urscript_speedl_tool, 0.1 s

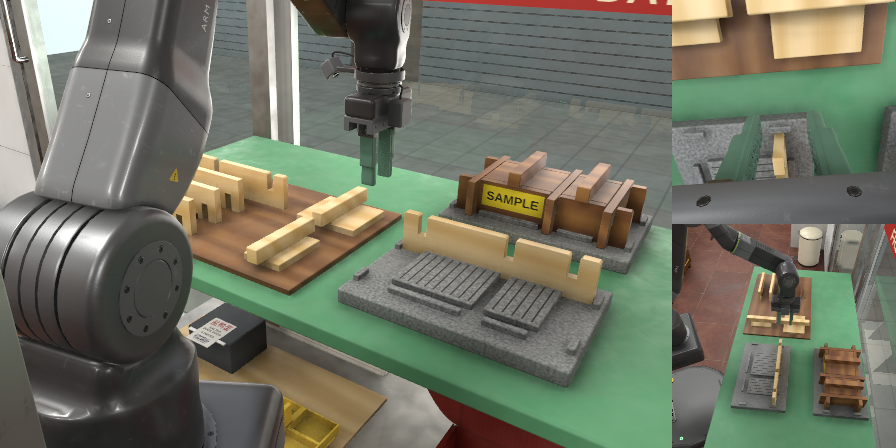R 63 307 845, 1 100 -1, 57 1 82, 35. Base. Camera 431, 0 42 91, 100 -1 0

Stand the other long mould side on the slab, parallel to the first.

speedl(in_tool([0.237, 0.012, 0.008, 0.00, 0.00, 0.00]), a=5)
rq_move(173)
set_base([0.000, 0.000, 0.00])
